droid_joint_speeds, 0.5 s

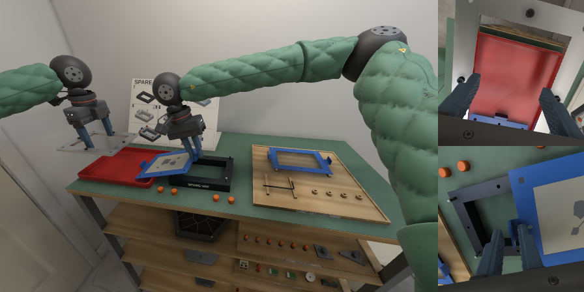R joints 117 24 -103 114 -64 95 -76, 591 10 87, -9 -27 -96, 30 91 -29, 20. L joints 97 61 -78 113 100 -105 -53, 686 339 115, 0 0 -100, 96 -28 0, 79. Torso joints 455. Base. Camera 151 -8 378, 85 -11 -51, -13 -99 0

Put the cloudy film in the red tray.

[-0.01, 0.00, 0.00, 0.00, 0.01, 0.01, -0.01, 1.00, 0.00, 0.00, 0.00, 0.00, 0.00, 0.00, 0.00, 0.00, 0.000, 0.000, 0.000, 0.000]
